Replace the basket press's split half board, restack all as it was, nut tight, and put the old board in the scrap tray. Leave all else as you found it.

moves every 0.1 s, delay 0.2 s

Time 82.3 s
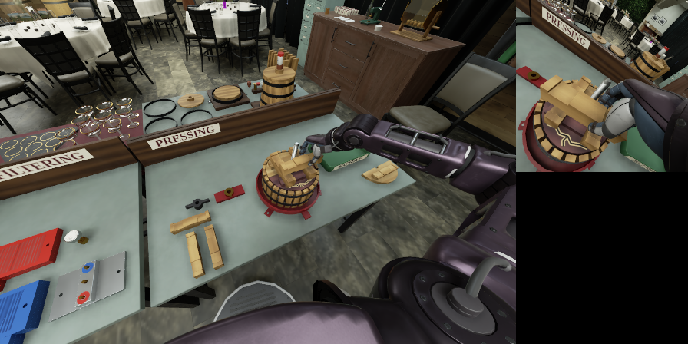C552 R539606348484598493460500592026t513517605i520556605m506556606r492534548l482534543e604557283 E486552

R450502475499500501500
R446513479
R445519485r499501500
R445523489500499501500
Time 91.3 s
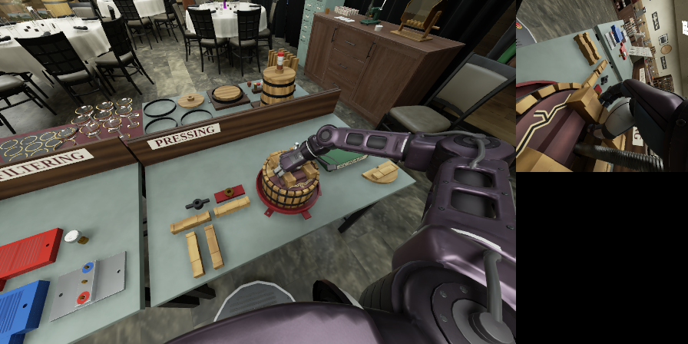C552 R524625348486594532408500461035t513515604i520562605m505563605r492534555l482533550e591558300 E486552

Rt500504500i500495500m500495500
Rt500501500i500499500m500499500
Rt501510498i499496499m500496498r500500499l500500499
Rt502520495i499491498m499492497r500500497l500500498
Rt502525492i499488496m499489495l501500498
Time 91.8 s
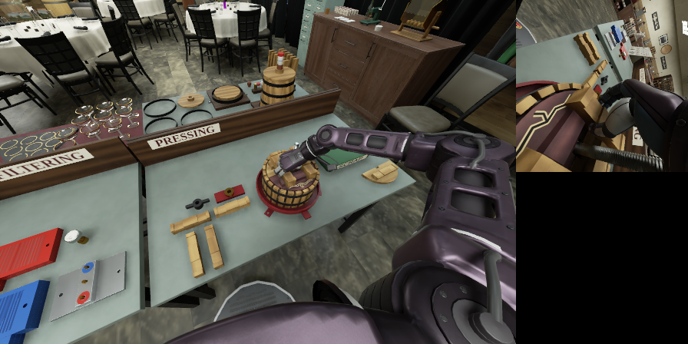C552 R524625348486594532408500461029t512517605i520558606m506559606r492534555l482533550e591558300 E486552

Rl501501498
Rt502524492i498487496m500487495r500500498l501501498
R499494499t502524493m500488496r500500498
R499483499r500500498l500500498
R498473498
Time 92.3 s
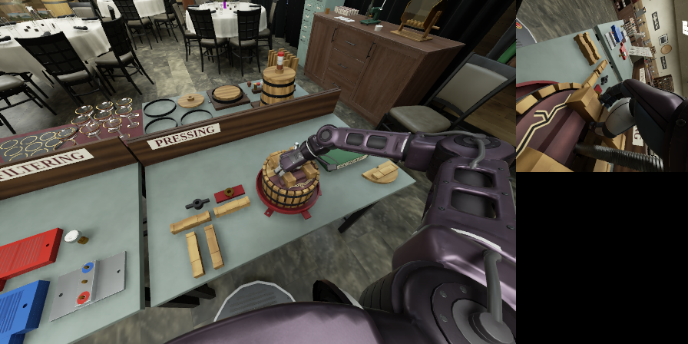C552 R524625348486594532408500461026t513519604i520558605m505558605r492534552l483533547e591558300 E486552

R497468497r500500498l500500498e506485495
R491468489e505485496
R481473479e504487497
R471484467r500501498l500501499e503492498
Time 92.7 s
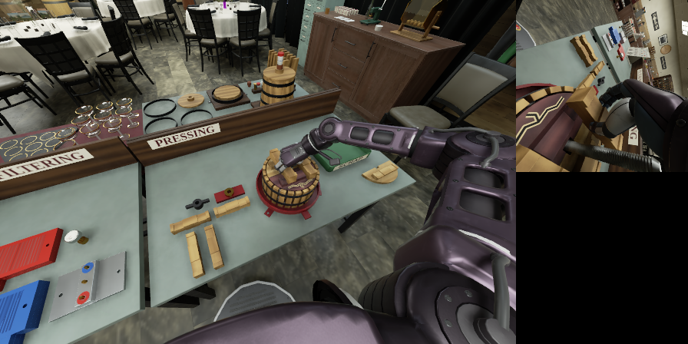C552 R523616347487594532408500461026t512519604i519558605m506558605r492534550l482533545e592554299 E486552

R464499460501500501500e499496502
R462514458e492500508
R462525458e487502513
R465532460501500500500
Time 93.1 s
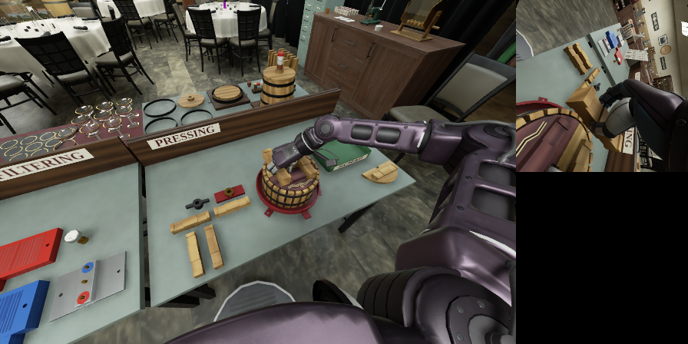C552 R513611335486593533408500461026t512519604i519558605m506558605r492534548l482534544e592551299 E486552

R466536461
R467538462501499501500
R467539463
R467539463501500501500
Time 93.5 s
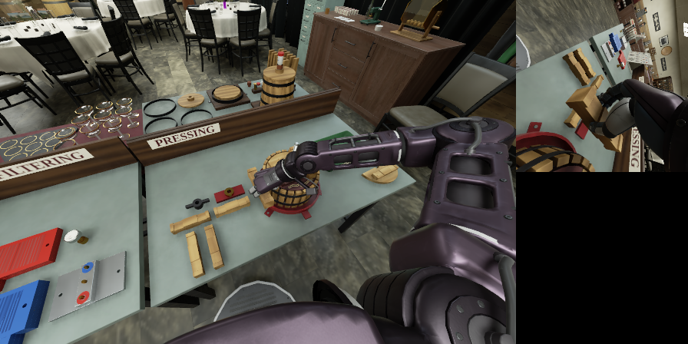C552 R501622323486593534408501461026t512519604i519558605m506558605r492534548l482534544e586553305 E486552

R467538464502500501500
R467537464
R467538464
R471533468
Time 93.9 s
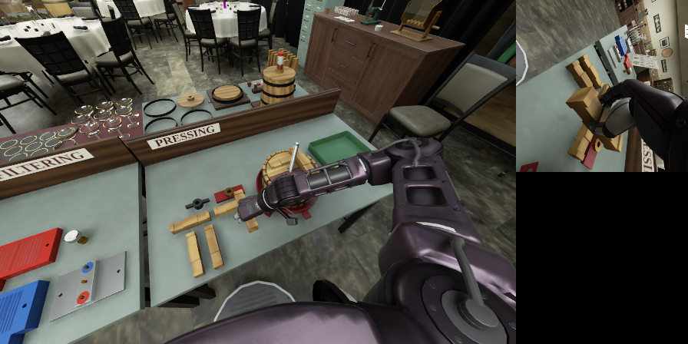C552 R489636309485593534408500460026t512519604i519558605m506558605r492534548l482534544e577570308 E486552

R477527474
R486517484
R493508493
hold
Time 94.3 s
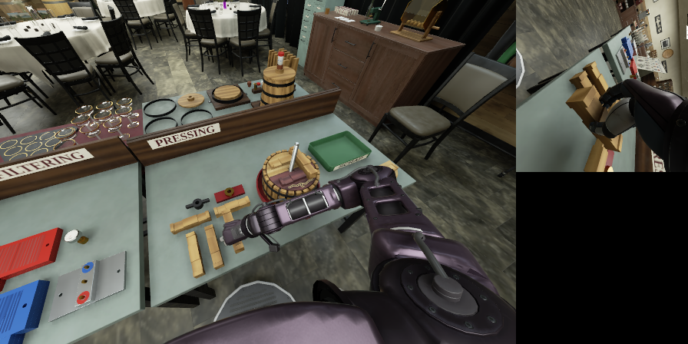C552 R478649297485592535408500460026t512519604i519558605m506558605r492534548l482534544e567588306 E486552

R499500499
hold
R500502499
R500512500
R501523500
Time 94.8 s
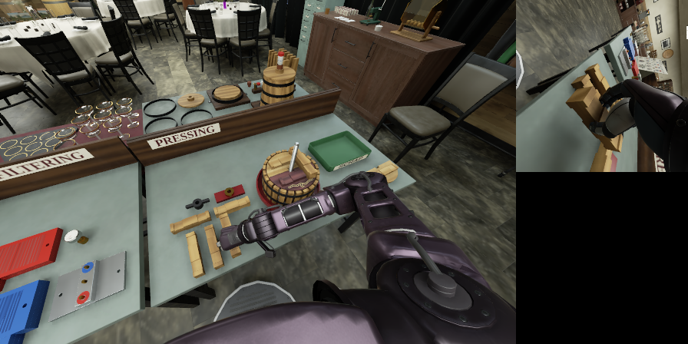C552 R476652295484592535408500460026t512519604i519558605m506558605r492534548l482534544e566591305 E486552

R500527500501500500500
R500523500
R499517500
R500513500
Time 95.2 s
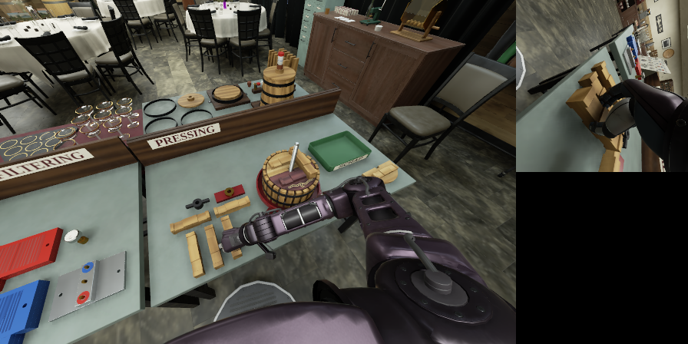C552 R477658295484592535408500460026t512519604i519558605m506558605r492534548l482534544e565594303 E486552

R500508499
R500504499
hold
hold
